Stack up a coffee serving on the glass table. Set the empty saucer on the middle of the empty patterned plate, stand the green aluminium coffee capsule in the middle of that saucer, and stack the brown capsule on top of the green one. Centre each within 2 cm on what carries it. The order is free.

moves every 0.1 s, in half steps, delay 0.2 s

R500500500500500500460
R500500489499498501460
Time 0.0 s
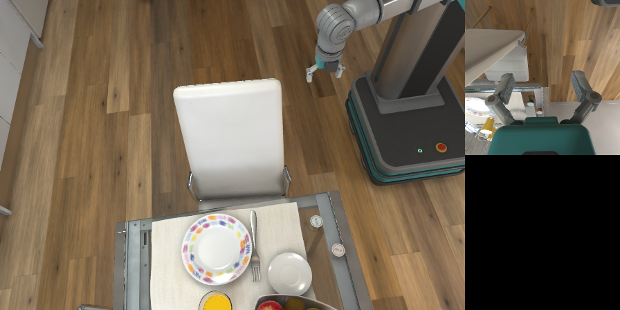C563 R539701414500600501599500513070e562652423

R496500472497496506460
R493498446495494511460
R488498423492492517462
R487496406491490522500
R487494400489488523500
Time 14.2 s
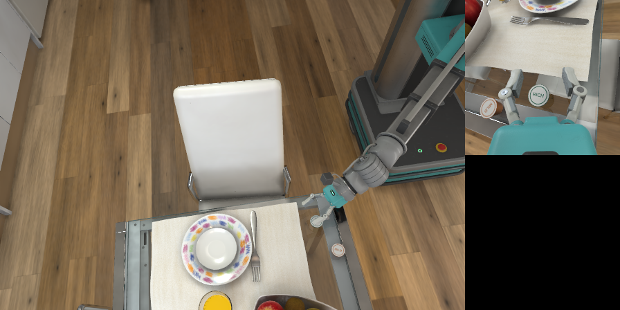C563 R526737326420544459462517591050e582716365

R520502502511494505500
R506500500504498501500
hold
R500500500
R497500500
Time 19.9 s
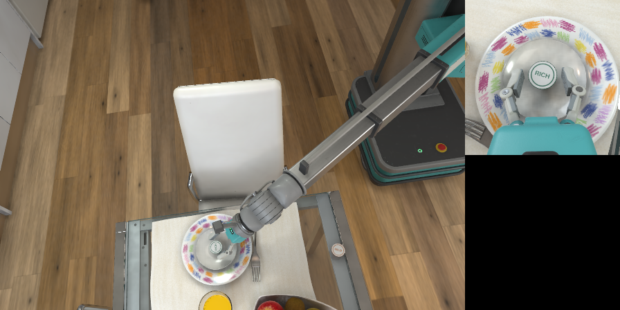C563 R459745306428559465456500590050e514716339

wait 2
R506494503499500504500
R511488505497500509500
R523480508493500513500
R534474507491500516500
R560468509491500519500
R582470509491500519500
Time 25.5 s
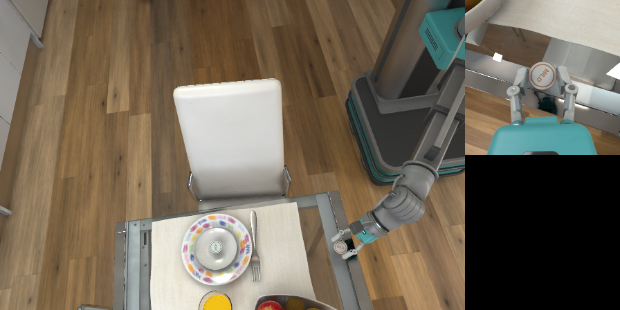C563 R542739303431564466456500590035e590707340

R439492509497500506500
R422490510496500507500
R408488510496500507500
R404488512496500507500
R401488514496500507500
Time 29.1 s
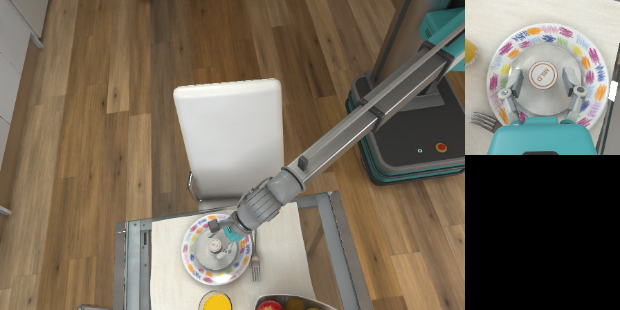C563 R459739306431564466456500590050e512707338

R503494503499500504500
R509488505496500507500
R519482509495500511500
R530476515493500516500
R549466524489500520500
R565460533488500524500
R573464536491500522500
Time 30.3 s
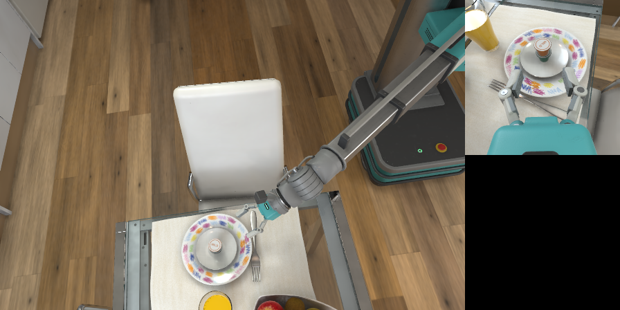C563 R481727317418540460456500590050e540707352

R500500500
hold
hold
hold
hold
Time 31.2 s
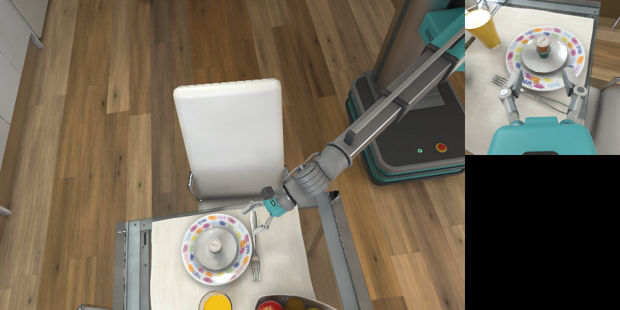C563 R483726318417539459456500590050e543707354

done
